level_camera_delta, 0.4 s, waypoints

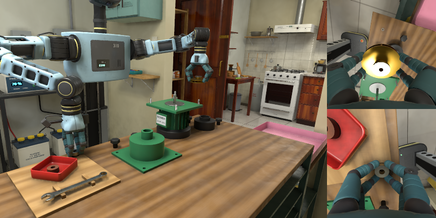R -294 347 727, 0 100 0, -57 0 82, 9, tips 19 -12 131, 19 14 131, -19 13 131, -19 -12 131. L 181 151 1170, 0 100 0, 86 0 -50, 63, tips 19 39 123, 19 -41 126, -19 -40 126, -19 38 125. Base. Camera 1253, 1 25 97, 100 -3 0

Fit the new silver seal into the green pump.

R508473506500500500491t500508497i500490496m500490496r500510496 L500499500500500500485t500488497i502520497m502520496r500482497 B500500500
